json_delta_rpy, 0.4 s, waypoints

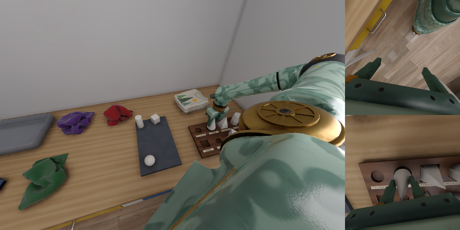R 240 -558 63, 1 1 -100, -43 -90 -1, 37. L 296 379 194, -1 0 -100, -100 3 1, 110. Base. Head -49 46. Camera 118 -61 599, 46 -52 -72, -75 -66 0

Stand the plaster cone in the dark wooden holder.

{"right": {"position": {"x": -0.4, "y": 0.9, "z": -4.8}, "grip": 0.26}, "left": {"position": {"x": 0.1, "y": 0.1, "z": -0.1}}, "base": {"forward": 0.0, "left": 0.1, "turn_left": 0.0}}
